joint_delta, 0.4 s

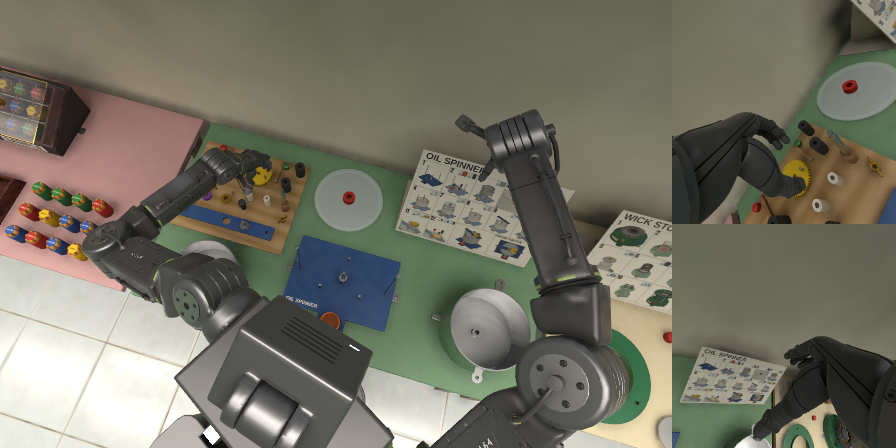R joints 133 4 -116 68 106 -69 60, 591 34 1417, 0 0 -100, 100 0 0, 81, tips 13 -10 103, 18 89 104, 3 90 105, -11 90 102, -24 88 86. L joints -41 54 29 106 54 -45 8, 362 512 995, 0 0 -100, -99 -15 0, 46, tips 13 -10 104, 20 -69 105, 5 -69 105, -8 -34 55, -18 -33 50. Torso joints 915. Base. Camera 105 -12 2055, 27 23 -93, 71 -70 3

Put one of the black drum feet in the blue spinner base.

L570499445269564596427500t500500500i500500500m500500500r500500500l500501499 B500500500
